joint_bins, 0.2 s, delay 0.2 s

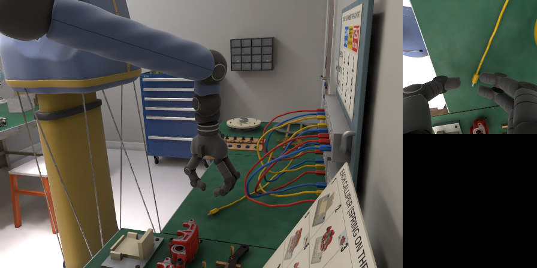R joints 80 47 -104 105 -70 -13 154, 681 -279 64, 0 1 -100, 99 -12 0, 34, tips 0 -29 158, 15 28 160, -15 28 160. Torso joints 849. Base. Camera 1048 -1067 499, -42 86 -29, 90 43 -5

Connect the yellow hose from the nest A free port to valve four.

128 128 128 127 128 128 127 57 128 128 128 128 128 128 128 128 128 128 128 128 128
